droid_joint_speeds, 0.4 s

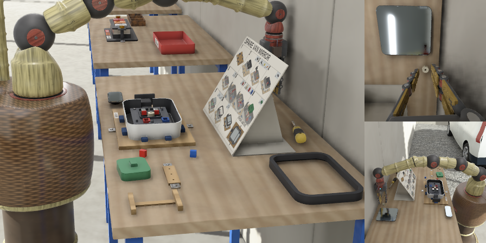R joints 14 64 9 35 0 72 95, 845 -204 54, 0 0 -100, 94 -34 0, 36. Torso joints 229. Base. Camera -539 -1807 658, 50 80 -33, 85 -53 1

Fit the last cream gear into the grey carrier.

[0.00, 0.02, 0.04, 0.02, -0.02, -0.08, 0.01, 0.73, 0.000, 0.000, 0.000, 0.000]
